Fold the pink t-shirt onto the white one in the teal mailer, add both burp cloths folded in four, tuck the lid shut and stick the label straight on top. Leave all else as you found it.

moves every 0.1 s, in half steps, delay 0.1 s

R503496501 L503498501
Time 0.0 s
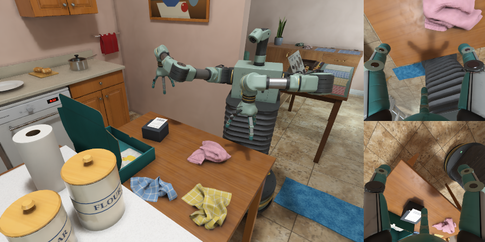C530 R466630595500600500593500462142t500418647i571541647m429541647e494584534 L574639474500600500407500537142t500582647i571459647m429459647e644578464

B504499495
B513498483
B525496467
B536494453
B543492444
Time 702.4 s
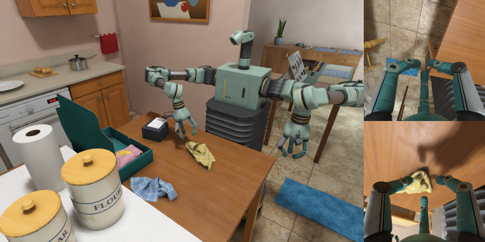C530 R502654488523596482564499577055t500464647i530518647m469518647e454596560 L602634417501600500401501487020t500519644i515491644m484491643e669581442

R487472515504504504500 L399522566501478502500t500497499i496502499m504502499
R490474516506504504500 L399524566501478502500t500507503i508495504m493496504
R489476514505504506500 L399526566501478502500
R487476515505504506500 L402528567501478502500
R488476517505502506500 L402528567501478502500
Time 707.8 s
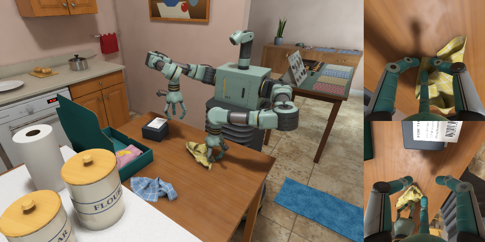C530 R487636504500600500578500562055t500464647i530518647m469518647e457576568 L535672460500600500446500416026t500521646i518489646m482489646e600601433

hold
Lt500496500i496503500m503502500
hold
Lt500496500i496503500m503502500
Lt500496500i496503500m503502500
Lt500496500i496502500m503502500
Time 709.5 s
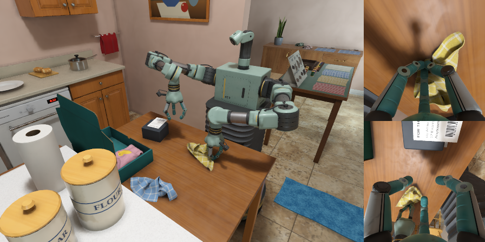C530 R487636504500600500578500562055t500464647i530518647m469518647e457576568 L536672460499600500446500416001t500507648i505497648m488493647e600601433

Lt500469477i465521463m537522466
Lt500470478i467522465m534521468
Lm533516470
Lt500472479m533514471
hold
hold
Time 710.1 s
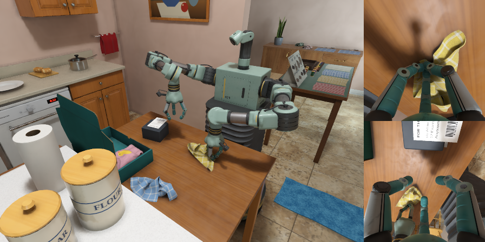C530 R487636504500600500578500562055t500464647i530518647m469518647e457576568 L535673460500600500446500416000t500505646i499495646m492501644e600601433

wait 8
L503494501
L503486501
L503474501
L502464499
L502458499500506500500
L503456496500512500500
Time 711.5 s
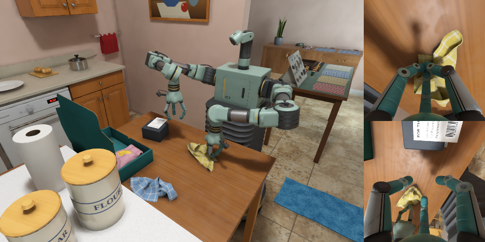C530 R487636504500600500578500562055t500464647i530518647m469518647e457576568 L536669460500600500446500416000t500505646i499495646m492502644e600599433

L504456491500516500500
L509460487500518500500
L511462481500518500500i470523466
L512464479500516500500t500474481i473522470m531512474
L511470481500514500500t500480486i479518478m525508482
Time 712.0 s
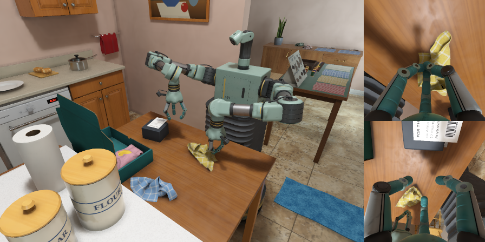C530 R487636504500600500578500562055t500464647i530518647m469518647e457576568 L537661457500600500437500422000t500505646i499494646m492502644e602593433

L508476485500510500500t500486491i486514486m518504489
L506486490t500493495i494510493m510499495
Lt500499498i502506498m502494500
hold
Li500505498
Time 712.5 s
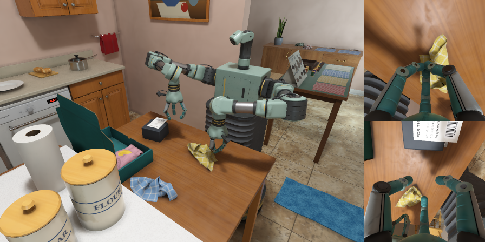C530 R487636504500600500578500562055t500464647i530518647m469518647e457576568 L538657455500600500433500426000t500507646i503495646m490499645e604590433

hold
hold
L499498498498508501500t500500499i501503499m501498500
L497498495498516501500t500509501i510498501m493494501
L492498488500526500500t500519501i520492501m485489502
L488498486500534500500t500520501i521489501m484490501
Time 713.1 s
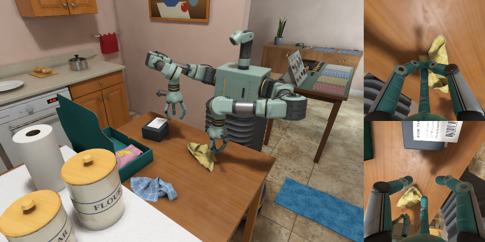C530 R487636504500600500578500562055t500464647i530518647m469518647e457576568 L537657454500600500429499430008t500513646i508495646m488493646e604590433

L485498483500538500500i514492501
L484498481500542500500t500505500i507496500m495497500
L485500483500542500500i502499500
L485500483500542500500
L485500483500542500500i499500500m500501500
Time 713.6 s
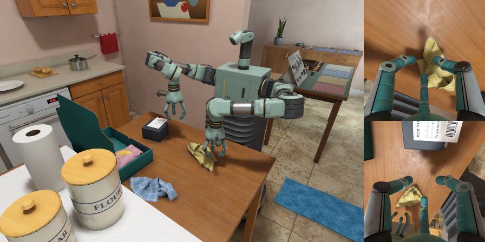C530 R487636504500600500578500562055t500464647i530518647m469518647e457576568 L534658450500600500412500452043t500529647i526486647m475485647e602589434

L485500483498542501500t500499500m501501500
L485502483498542501500
L485506483500542500500m501501500
L485514483500542500500
L485524483500542500500
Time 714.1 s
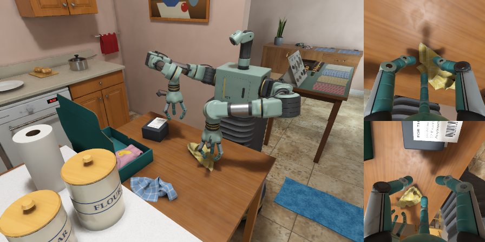C530 R487636504500600500578500562055t500464647i530518647m469518647e457576568 L530659446500600500402500480041t500528647i525486647m475486647e599588435

L486532485500540500500
L487538488500538500500
L493546495500530500500
L498550496498520501500
L502546499
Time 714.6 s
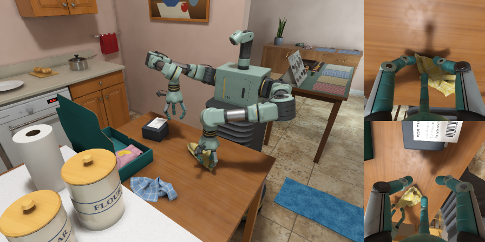C530 R487636504500600500578500562055t500464647i530518647m469518647e457576568 L527666444501600500400501506040t500528647i525486647m476486647e596592436

L502536499501506502500
L503522501
hold
hold
hold
hold
